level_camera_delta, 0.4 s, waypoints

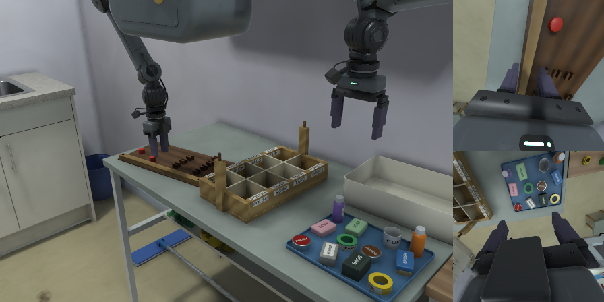R 290 329 870, 0 100 0, 67 0 -74, 94. L -260 582 1347, 0 100 0, 58 0 81, 40. Base. Camera 666, -1 40 92, 100 3 0

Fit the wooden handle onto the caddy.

R500500500 L487564509500500500500 B500500500
